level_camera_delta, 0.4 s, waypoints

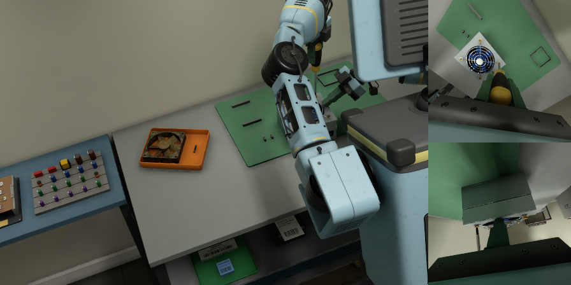R 233 1122 1232, -78 59 -20, 24 0 -97, 0. L 199 967 1283, 1 100 0, 62 -1 78, 31. Base. Camera 1235, -9 71 69, 99 13 0

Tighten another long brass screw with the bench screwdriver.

R501507499500500498500 L500506501500493500469 B500500500
